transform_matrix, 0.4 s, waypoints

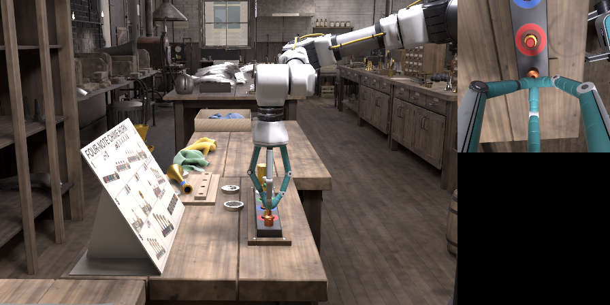R 544 -142 90, 0 1 -100, -58 82 0, 0, tips 0 -4 199, 5 4 200, -6 4 199. Base. Camera 1003 916 471, -31 -93 -22, -95 32 -1
matrix: -0.817 -0.576 0.003 0.544 -0.576 0.817 0.006 -0.142 -0.005 0.003 -1.000 0.090; gripper: 0.000; thumb: 0.000 -0.004 0.199; index: 0.005 0.004 0.200; middle: -0.006 0.004 0.199
base: 0.000 0.000 0.000

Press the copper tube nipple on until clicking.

matrix: -0.817 -0.577 0.004 0.544 -0.577 0.817 0.005 -0.143 -0.006 0.002 -1.000 0.072; gripper: 0.011; thumb: 0.000 0.014 0.191; index: -0.018 -0.009 0.188; middle: 0.016 -0.009 0.188
